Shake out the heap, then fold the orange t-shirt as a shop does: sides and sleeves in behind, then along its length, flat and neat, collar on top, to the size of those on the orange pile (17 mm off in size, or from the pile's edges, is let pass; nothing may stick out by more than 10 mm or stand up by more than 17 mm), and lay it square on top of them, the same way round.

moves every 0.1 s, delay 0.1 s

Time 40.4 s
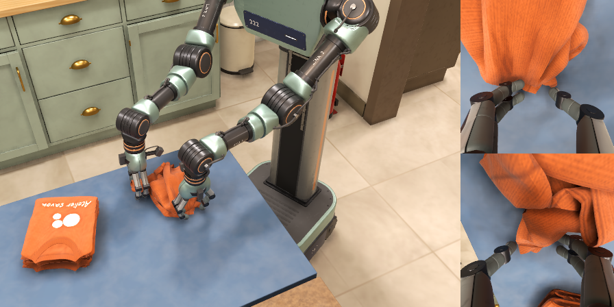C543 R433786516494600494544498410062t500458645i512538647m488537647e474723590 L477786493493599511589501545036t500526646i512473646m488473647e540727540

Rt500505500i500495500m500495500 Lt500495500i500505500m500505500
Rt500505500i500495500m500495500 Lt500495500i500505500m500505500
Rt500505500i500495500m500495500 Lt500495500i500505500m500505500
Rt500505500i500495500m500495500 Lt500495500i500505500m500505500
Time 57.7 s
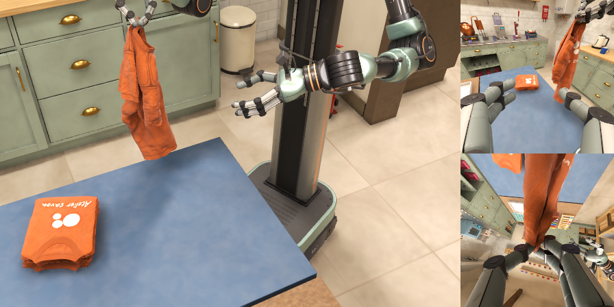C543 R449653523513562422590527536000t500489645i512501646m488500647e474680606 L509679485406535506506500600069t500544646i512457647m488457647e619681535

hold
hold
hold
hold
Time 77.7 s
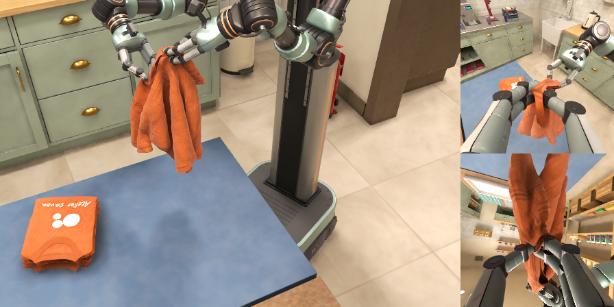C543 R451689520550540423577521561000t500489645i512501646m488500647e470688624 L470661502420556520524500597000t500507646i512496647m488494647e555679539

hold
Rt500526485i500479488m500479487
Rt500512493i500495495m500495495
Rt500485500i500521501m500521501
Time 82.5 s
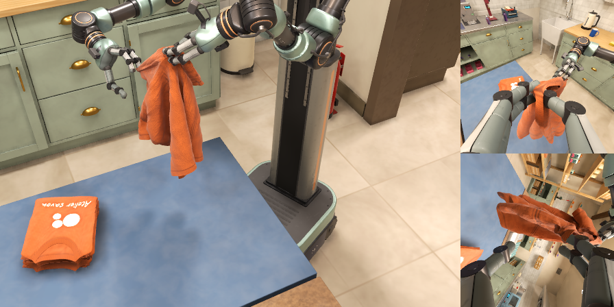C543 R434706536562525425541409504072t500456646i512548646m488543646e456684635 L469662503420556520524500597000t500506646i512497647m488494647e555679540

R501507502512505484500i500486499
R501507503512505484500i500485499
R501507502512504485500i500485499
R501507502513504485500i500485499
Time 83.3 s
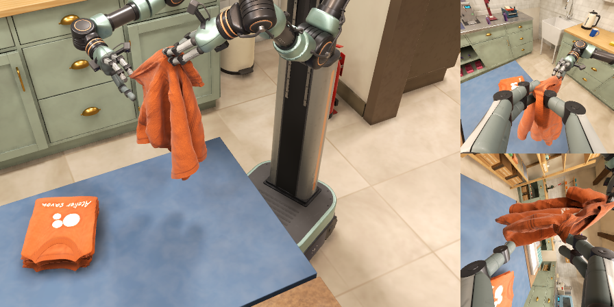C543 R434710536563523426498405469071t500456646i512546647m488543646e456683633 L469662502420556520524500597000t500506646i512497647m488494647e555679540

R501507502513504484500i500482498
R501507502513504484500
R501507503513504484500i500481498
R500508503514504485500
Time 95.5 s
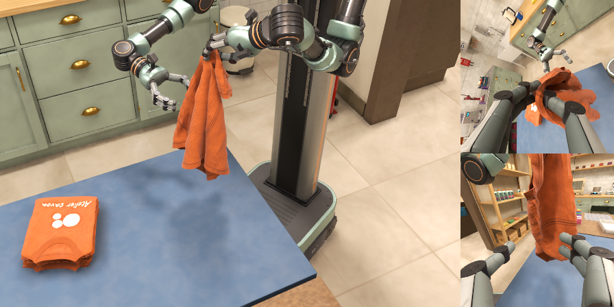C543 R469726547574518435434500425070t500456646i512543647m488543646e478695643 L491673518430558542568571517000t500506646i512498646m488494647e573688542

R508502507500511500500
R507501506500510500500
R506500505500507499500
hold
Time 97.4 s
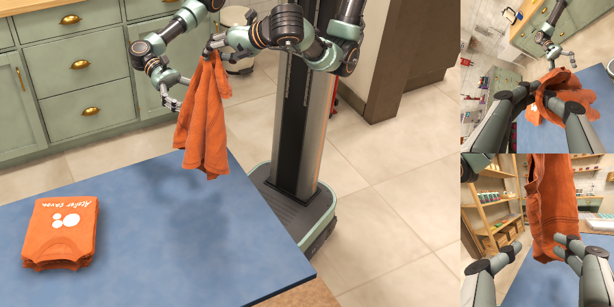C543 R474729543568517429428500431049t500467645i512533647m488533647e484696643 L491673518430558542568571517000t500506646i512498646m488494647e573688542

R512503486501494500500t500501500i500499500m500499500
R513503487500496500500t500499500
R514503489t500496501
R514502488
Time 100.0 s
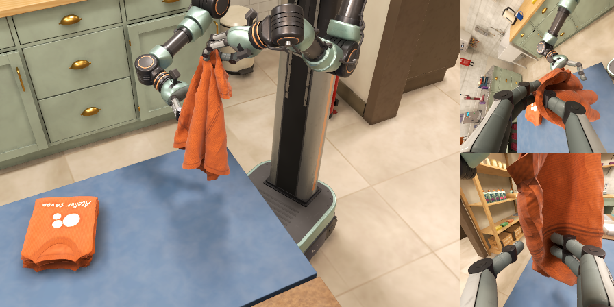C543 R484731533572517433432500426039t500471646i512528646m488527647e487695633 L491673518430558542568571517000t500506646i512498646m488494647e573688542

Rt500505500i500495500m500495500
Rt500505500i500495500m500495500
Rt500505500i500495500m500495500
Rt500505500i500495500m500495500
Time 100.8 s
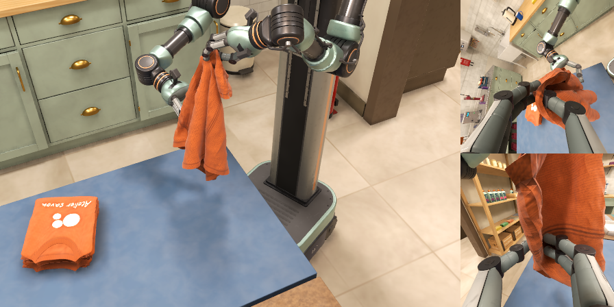C543 R484731533572517433432500426016t500483646i512516646m488516647e488695633 L491673518430558542568571517000t500506646i512498646m488494647e573688542

Rt500505500i500495500m500495500
Rt500505500i500495500m500495500
Rt500505500i500495500m500495500
Rt500505500i500495500m500495500
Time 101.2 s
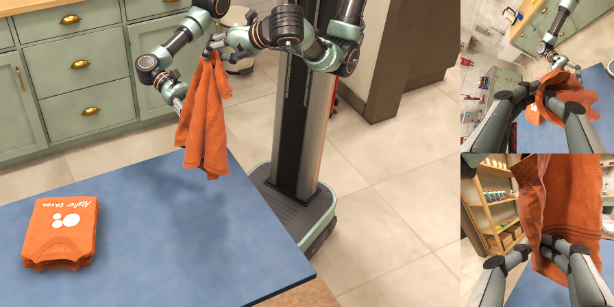C543 R484731533572517433432500426004t500489646i512511647m488510647e488695633 L491673518430558542568571517000t500506646i512498646m488494647e573688542

Rt500505500i500495500m500495500
Rt500505500i500495500m500494500
Rt500506500i500494500m500494500
Rt500506499i500493499m500493499
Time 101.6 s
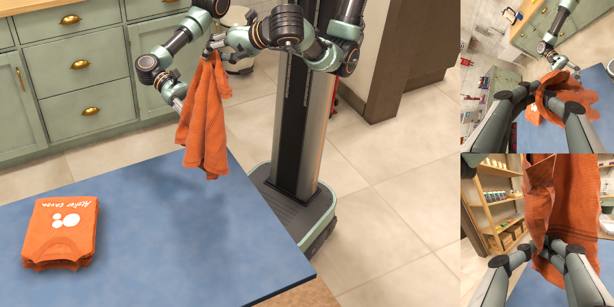C543 R484731533572517433432500426000t500493647i512507648m488506648e488695633 L491673518430558542568571517000t500506646i512498646m488494647e573688542

Rt500508496i500493497m500493497
Rt500520489i500484492m500483492
Rt500530481i500476487m500476486
Rt500533479i500474486m500474485
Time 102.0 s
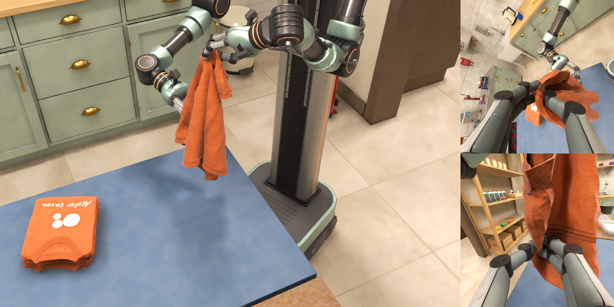C543 R484731533572517433432500426000t500493647i512506648m488505648e488695633 L491673518430558542568571517000t500506646i512498646m488494647e573688542

hold
hold
hold
hold
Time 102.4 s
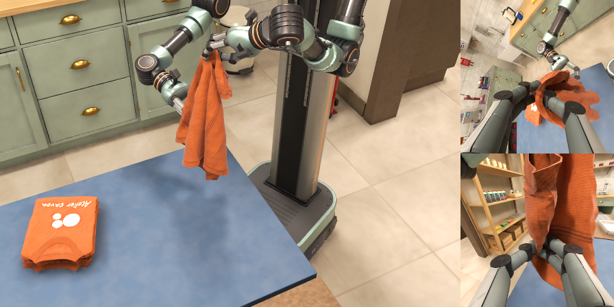C543 R484731533572517433432500426000t500495647i512506648m488504647e488695633 L491673518430558542568571517000t500506646i512498646m488494647e573688542

hold
hold
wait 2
R497495502501500501500 L501499500501499499500
R494491504502501502500 L502499499503497498500
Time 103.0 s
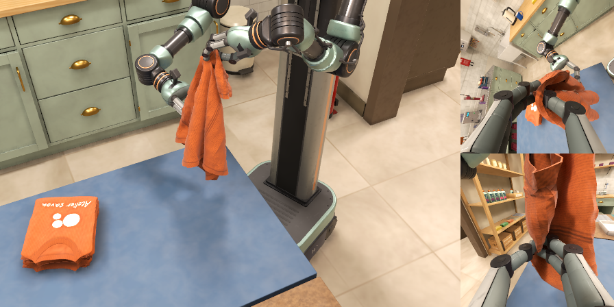C543 R483730534572518433432500426000t500495647i512506648m488504647e488695633 L491673518430558542569570518000t500506646i512498646m488494647e573688542

R489487507503501503500 L503499497505495497500
R486484508503501504500 L504499497506494496500
R484481508503501504500 L505499496507493495500
R485480508503501504500 L504500496507493495500
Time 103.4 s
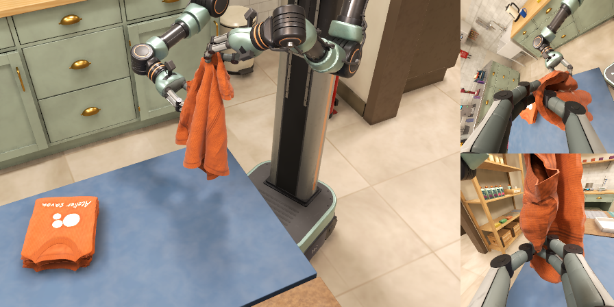C543 R478724536570524433431500428000t500495647i512506648m488504647e486696636 L492673516430558541571564530000t500506646i512498646m488494647e575687540

R485480508504501504500 L504500496508493495500
R485479508504501504500 L504500497508493495500
R486479507503501504500 L504500496507493495500
R487479507503501504500 L504500496507493495500
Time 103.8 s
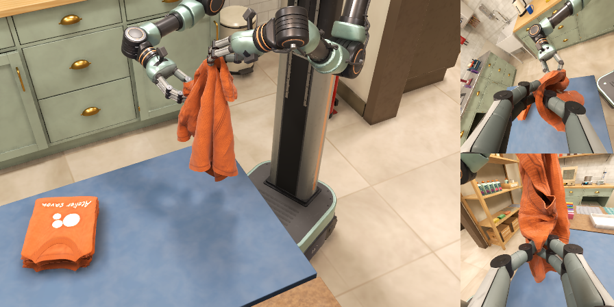C543 R471717539567532434430500429000t500495647i512506648m488504647e482695640 L494673514430559540571555543000t500506646i512498647m488494647e577687539

R487479506504501504500 L504500496507493495500
R487479506504501504500 L504500497508493495500
R488478505503501504500 L503500497508493495500
R488478505504501504500 L503500497508493495500
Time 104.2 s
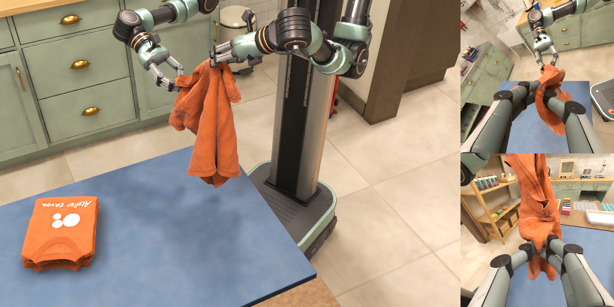C543 R466708541564540435429500430000t500495646i512506648m488503647e478695641 L495674512430559540570544556000t500506646i512498647m488494647e578686537

R489478504504501504500t500531479 L503499497507493495500
R489478504504501504500 L503499497507493494500
R490477504504501504500 L503500498507493494500
R490477504504501504500 L503500498507493495500
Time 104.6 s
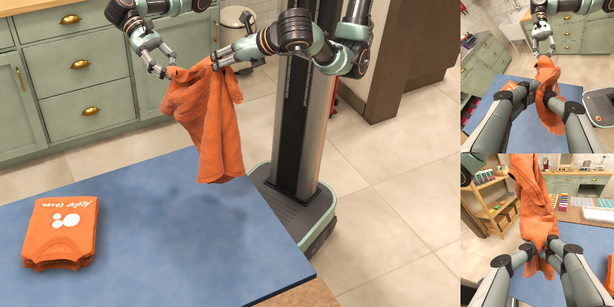C543 R461700542561547436428500431000t500495646i512506648m488502647e473693641 L496674511431561539567532567000t500506646i512498647m488494647e579686536

R490477504504501504500 L503500497507492495500
R491476503504501503500 L502499497507492495500
R491476503504501503500 L502499497507493495500
R491476503504501504500 L502500498507493495500
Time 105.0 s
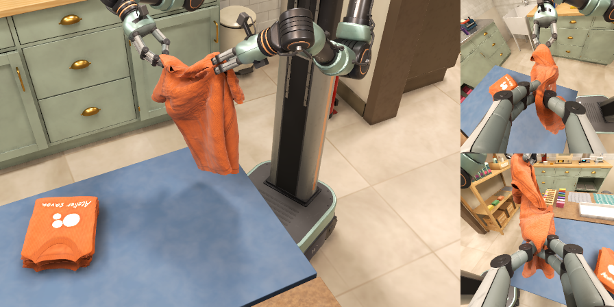C543 R457690544557554438427500432000t500495646i512506648m488502647e467690638 L496674509431562538561521577000t500506646i512498647m488494647e579685535

R491476502504501504500 L502500498507493495500
R492475502504501504500 L502500498507492494500
R493475502504501504500 L503500497507492495500
R493476502504501504500 L502500498507493495500
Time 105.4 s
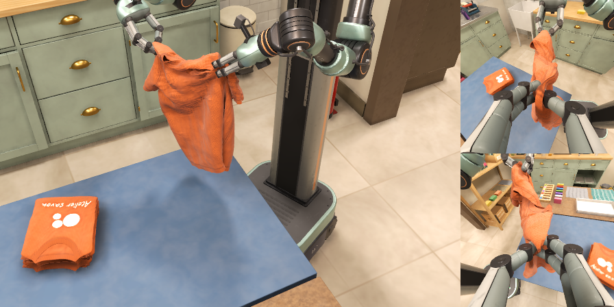C543 R453681544553561441426500433000t500495646i512506648m488502647e461687634 L497675508432563537553508584000t500506646i512498647m488494647e579685534

R495480501503501503500 L502500499506494496500
R497485501502501502500 L501499500504496497500
R499491501 L501499500502498498500
hold
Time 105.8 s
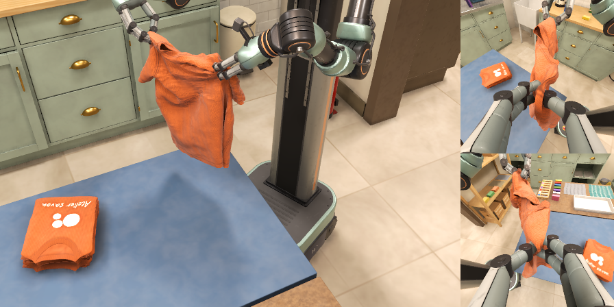C543 R451675544550564442425500434000t500495646i512506648m488502647e458684630 L497675507433564537548500588000t500506646i512498647m488494647e579684534

hold
hold
hold
hold
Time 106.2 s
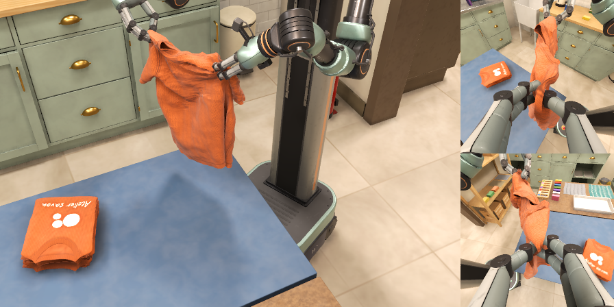C543 R451675544550564442425500434000t500495646i512506648m488502647e458684630 L497675507433564537548500588000t500506646i512498647m488494647e579684533

hold
hold
hold
hold
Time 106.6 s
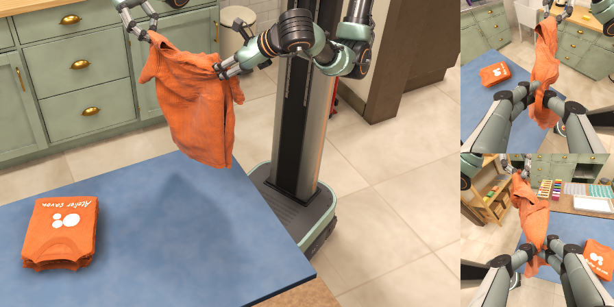C543 R451675544550564442425500434000t500495646i512506648m488502647e458684631 L497675507433564537548500588000t500506646i512498647m488494647e579684533

hold
hold
hold
hold
hold
Rt500530480
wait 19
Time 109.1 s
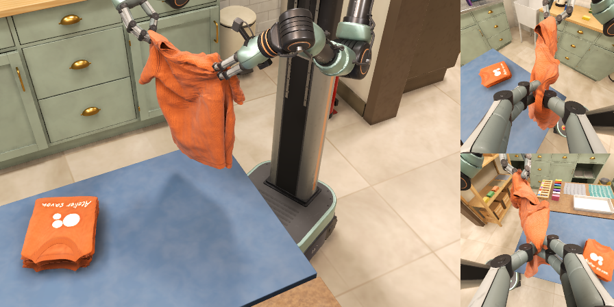C543 R451675544550564442425500434000t500496646i512506648m488503647e458684630 L497675507433564537548500588000t500506646i512498647m488494647e579684533

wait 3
R498501500501501501500 L501501499500498499500
R495503499502502502500 L500503496499497498500
R492505497503503502500 L499505492498496497500
R490506496503504502500 L499506490498496497500
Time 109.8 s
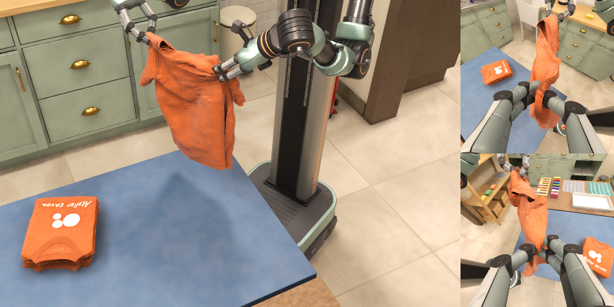C543 R449676543548567443423500436000t500496646i512506648m488503647e458684629 L497676505433566534545500589000t500506646i512498647m488494647e578684534

R491506497503504502500 L499506491498496497500
R494504498502503502500 L499505493499497498500
R498502500
R500500501
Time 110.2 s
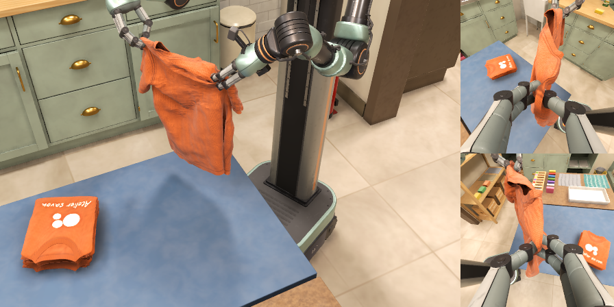C543 R445679542544570443421500439000t500496646i512506648m488503647e459684628 L496679502434569530542500591000t500506646i512498647m488494647e577684534

hold
hold
hold
hold
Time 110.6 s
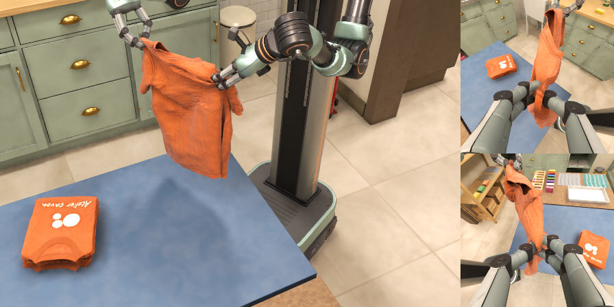C543 R445679542544570443421500439000t500496646i512506648m488503647e459684628 L496679502434569530541500591000t500506646i512498647m488494647e577684534

R518521524 L519521523
R531536539 L531536539
R513510516 L513510516
R486474482 L486475482499500500500
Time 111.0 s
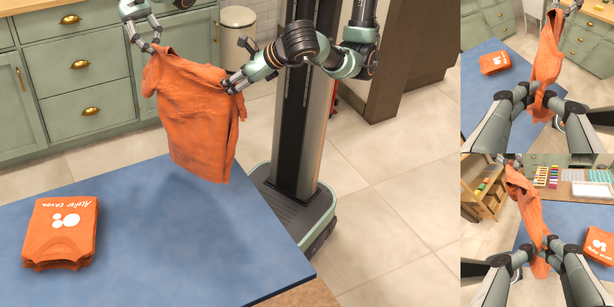C543 R452686551543570443420500439000t500496646i512506648m488503647e464689639 L503686510434569530541500591000t500506646i512498647m488494647e587690541

R491491490 L492491489
R512525515 L512524515
R506510508 L507509508
R489473486 L489473486
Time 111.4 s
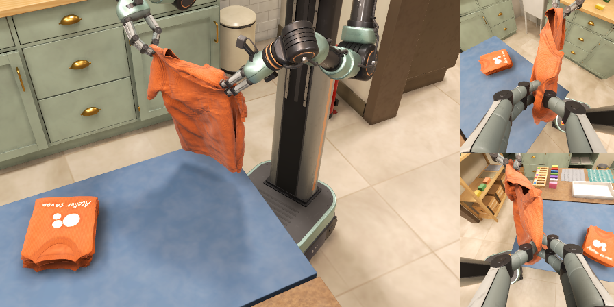C543 R451687549544570443420501439000t500496646i512506648m488503647e463689639 L501687508434569530541500591000t500506646i512498647m488494647e586689541

R498488497 L498489497
R516522520 L516523520
R506510508 L507510507
R483472479 L483472478
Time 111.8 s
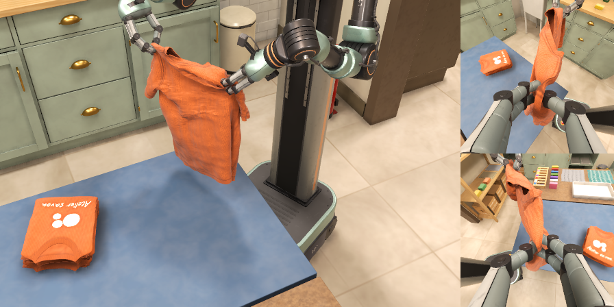C543 R452687550544570443420500439000t500496646i512506648m488503647e463689639 L502687509434569530541500591000t500506646i512498647m488494647e587690541

R477468471 L476468471
R486488482 L486488483
hold
hold
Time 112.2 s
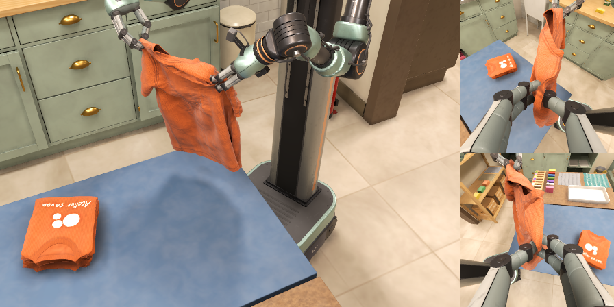C543 R444679541544570443421501439000t500496646i512506648m488503647e459683628 L495679500435569530541500591000t500506646i512498647m488494647e577684533

hold
hold
hold
hold
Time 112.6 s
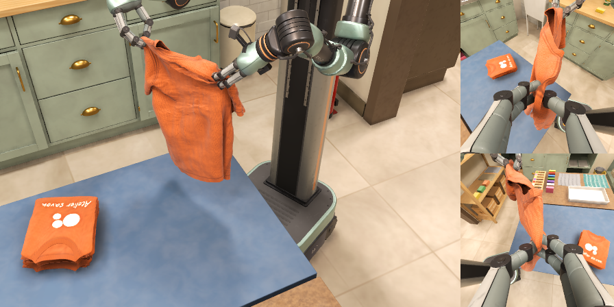C543 R446678543544570443421500439000t500496646i512506648m488503647e459684628 L497678502434569530541501591000t500506646i512498647m488494647e577684534

hold
hold
hold
hold
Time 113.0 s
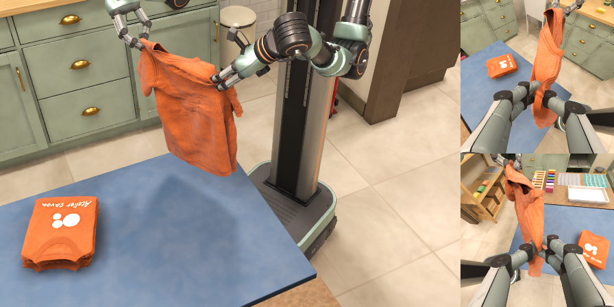C543 R445679542544570443421500439000t500496646i512506648m488503647e459684628 L496679502434569530541500591000t500506646i512498647m488494647e577684534

hold
hold
hold
hold
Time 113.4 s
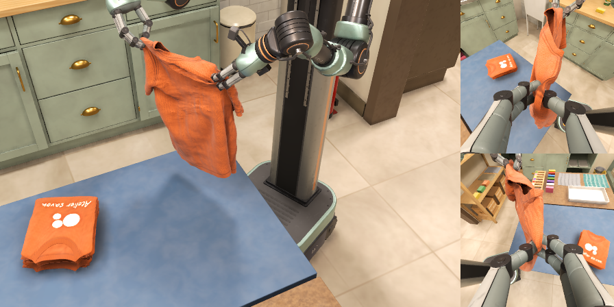C543 R445679542544570443421500439000t500496646i512506648m488503647e459684628 L496679502434569530541500591000t500506646i512498647m488494647e577684534

hold
hold
hold
hold
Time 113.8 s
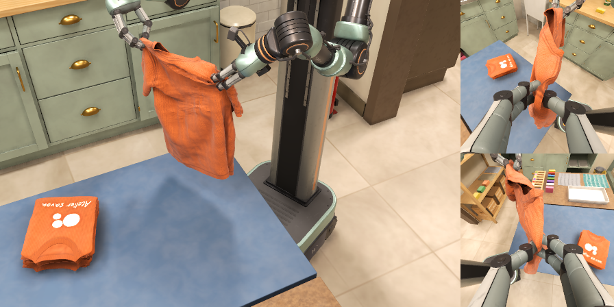C543 R445679542544570443421500439000t500496646i512506648m488503647e459684628 L496679502434569530541500591000t500506646i512498647m488494647e577684534

hold
hold
hold
hold
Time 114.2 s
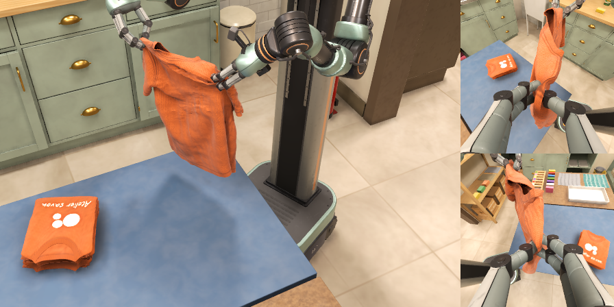C543 R445679542544570443421500439000t500496646i512506648m488503647e459684628 L496679502434569530541500591000t500506646i512498647m488494647e577684534

hold
hold
hold
hold
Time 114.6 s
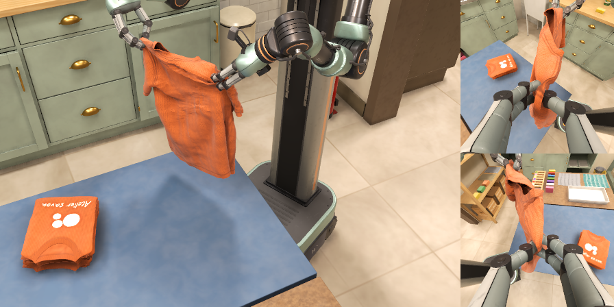C543 R445679542544570443421500439000t500496646i512506648m488503647e459684628 L496679502434569530541500591000t500506646i512498647m488494647e577684534

hold
hold
hold
hold
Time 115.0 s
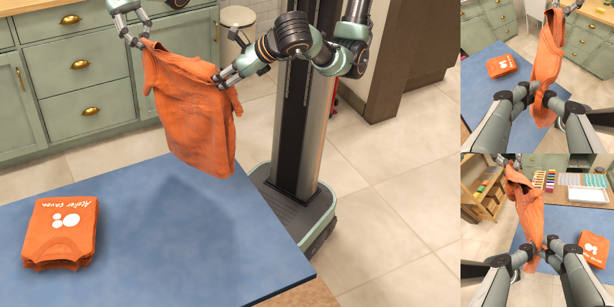C543 R445679542544570443421500439000t500496646i512506648m488503647e459684628 L496679502434569530541500591000t500506646i512498647m488494647e577684534

hold
hold
hold
R500499501499499502500 L500501500499501500500
R499500500498497503500 L499504499497503501500
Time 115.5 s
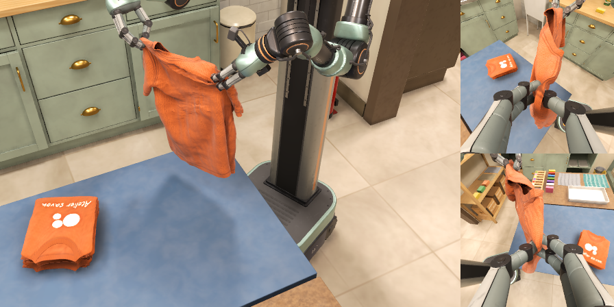C543 R445679542543570443421499439000t500496646i512506648m488503647e459684628 L496679502434569530542501591000t500506646i512498647m488494647e577684534

R499501498497495505500 L498507499495505501500
R499501497497494506500 L498509498494506502500
R498501497496494506500 L498510497493506502500
R498501498496494506500 L498510497492506502500
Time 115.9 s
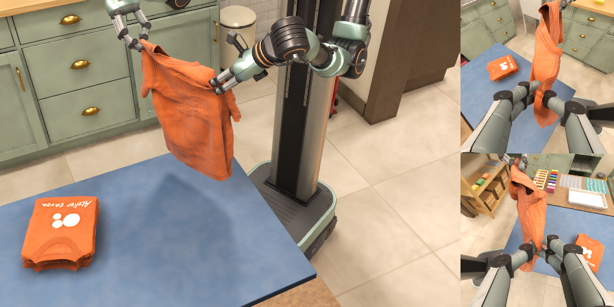C543 R444680541543571443426491433000t500496646i512506648m488503647e459683626 L495683500435570529549509587000t500506646i512498646m488494647e576684535

R498500498496494507500 L498510498492507502500
R498500498496493507500 L498509498492507502500
R498501497496493507500 L498510497493507502500
R498501497496494506500 L498509498493506502500
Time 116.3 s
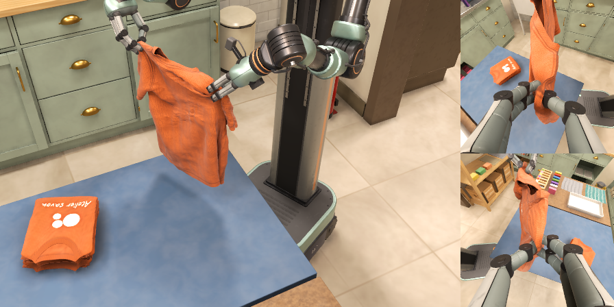C543 R443680539541571443434480427000t500496646i512506648m488503647e459683625 L493687499436571528556520580000t500506646i512498646m488494647e575685536

R499500498497495505500 L499508498494505502500
R499500499498496504500 L500505499495504501500
L500502500
R500499501499500501500
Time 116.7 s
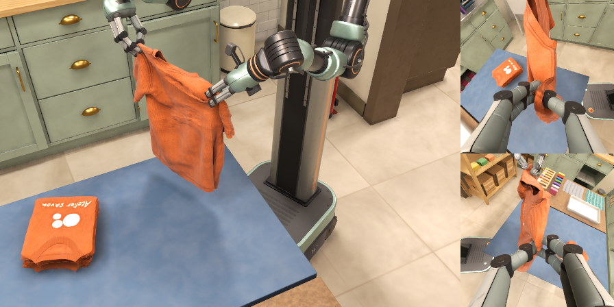C543 R443681538540572443440475424000t500496646i512506648m488503647e460683624 L493690498436572527561526575000t500506646i512498646m488494647e575685537

L501499501
hold
hold
hold
